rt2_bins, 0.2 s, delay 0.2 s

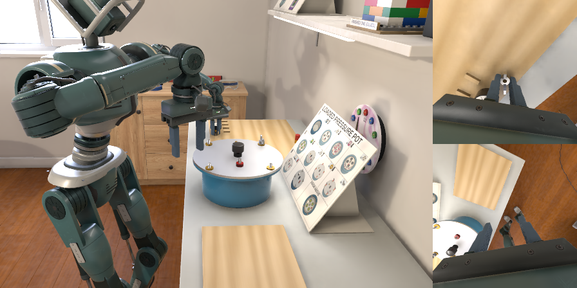R 444 -202 294, 0 0 -100, -51 -86 0, 58. L 210 573 26, -1 0 -100, -68 -73 0, 19. Base. Camera 787 -902 635, -33 86 -39, 93 37 1

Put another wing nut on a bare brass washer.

0 128 128 128 128 128 128 121 129 127 136 128 128 128 255 128 128 128
